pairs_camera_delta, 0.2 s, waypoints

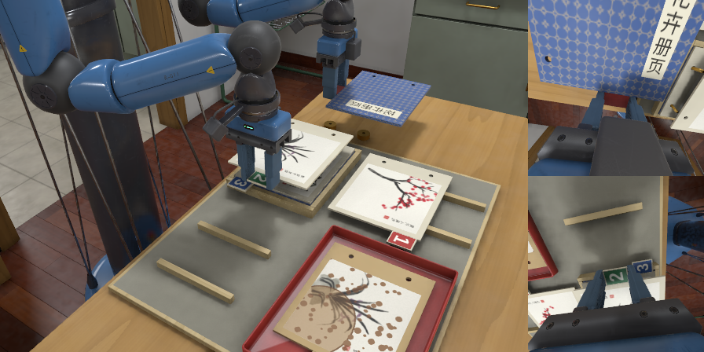R -6 -1 802, 3 80 59, -84 -30 45, 39. L 154 -190 1031, 4 80 60, -53 52 -66, 39. Base. Camera 558, -4 -80 -60

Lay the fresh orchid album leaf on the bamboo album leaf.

R: position x=+6 y=-2 z=+10 rotation rx=+0.4 ry=+0.1 rz=-0.2 grip=-10 | L: position x=+0 y=+0 z=-1 rotation rx=-0.1 ry=+0.1 rz=-0.2 grip=-10 | base forward=+0 left=+0 turn_left=+0.0
